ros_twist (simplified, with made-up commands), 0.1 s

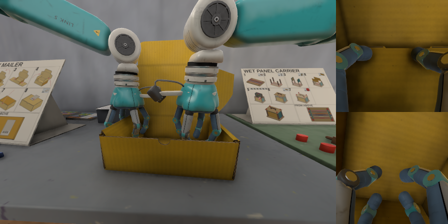R 417 -59 48, 16 3 -99, 81 -57 12, 34, tips 0 -26 126, 22 0 123, 0 22 123, -28 0 126. L 467 109 39, 1 4 -100, -78 -62 -3, 63, tips 0 39 123, 40 0 123, 0 -38 123, -28 0 123. Base. Head 0 12. Camera 172 0 162, 98 0 -21, 0 -100 0

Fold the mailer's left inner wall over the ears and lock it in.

right_twist: {linear: {x: -0.072, y: 0.058, z: 0.147}, angular: {x: 0.34, y: -0.32, z: -0.47}}
right_gripper: {position: 0.019}
right_thumb: {thumb_x: 0.000, thumb_y: 0.000, thumb_z: 0.000}
right_index: {index_x: -0.010, index_y: 0.000, index_z: 0.000}
right_middle: {middle_x: 0.000, middle_y: -0.010, middle_z: 0.000}
right_ring: {ring_x: 0.017, ring_y: 0.000, ring_z: 0.000}
left_twist: {linear: {x: 0.000, y: -0.003, z: -0.009}, angular: {x: 0.00, y: 0.00, z: 0.00}}
left_gripper: {position: 0.063}
left_thumb: {thumb_x: 0.000, thumb_y: 0.000, thumb_z: 0.000}
left_index: {index_x: 0.000, index_y: 0.000, index_z: 0.000}
left_middle: {middle_x: 0.000, middle_y: 0.000, middle_z: 0.000}
left_ring: {ring_x: 0.011, ring_y: 0.000, ring_z: 0.000}
cmd_vel: {linear: {x: 0.000, y: 0.000}, angular: {z: 0.00}}
head: {pan: 0.00, tilt: 0.00}
